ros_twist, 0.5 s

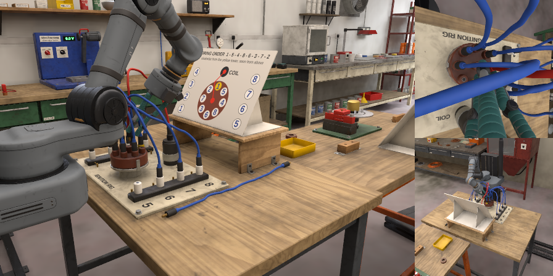R 398 220 166, -48 35 -81, -65 48 59, 20. Base. Camera -45 -748 446, 58 76 -29, 79 -61 -1

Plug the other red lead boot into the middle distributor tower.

twist: {linear: {x: -0.004, y: 0.003, z: -0.003}, angular: {x: 0.00, y: 0.00, z: 0.00}}
gripper: {position: 0.000}
cmd_vel: {linear: {x: 0.000, y: 0.000}, angular: {z: 0.000}}
